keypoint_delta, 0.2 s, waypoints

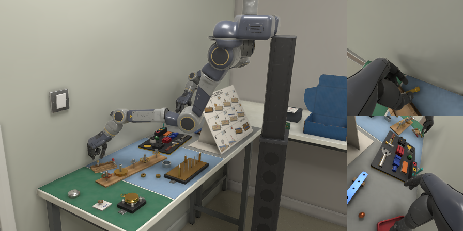R 76 578 1868, 0 100 0, -64 0 -77, 95, tips 15 -8 124, 24 102 125, 6 102 125, -10 40 66, -21 39 59. L -340 624 1353, -5 98 17, 96 0 27, 9, tips 15 -30 124, 15 -64 125, 6 -44 74, -10 -40 66, -22 -39 59. Base. Camera 666, 0 30 95, 100 -2 0

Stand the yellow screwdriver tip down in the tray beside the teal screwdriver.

R500500500t500500500i500500500m500499500r500500500l500500500 L500510499495500501504500503t500500500i500500500m500500500r500500500l500500500 B500500500
